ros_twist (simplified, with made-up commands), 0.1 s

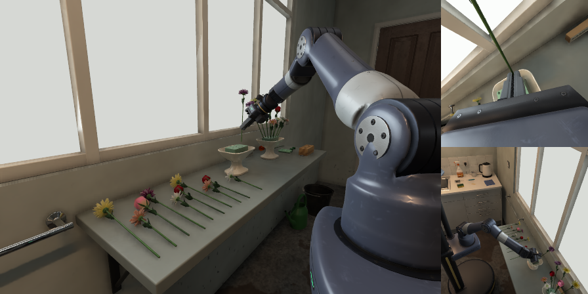R 482 -596 209, 72 -11 -69, -42 -85 -30, 3. Base. Camera 205 390 324, 36 -91 -21, -93 -37 0

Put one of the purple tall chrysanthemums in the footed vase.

twist: {linear: {x: 0.058, y: -0.030, z: -0.022}, angular: {x: 0.00, y: 0.00, z: 0.00}}
gripper: {position: 0.005}
cmd_vel: {linear: {x: 0.000, y: 0.000}, angular: {z: 0.00}}
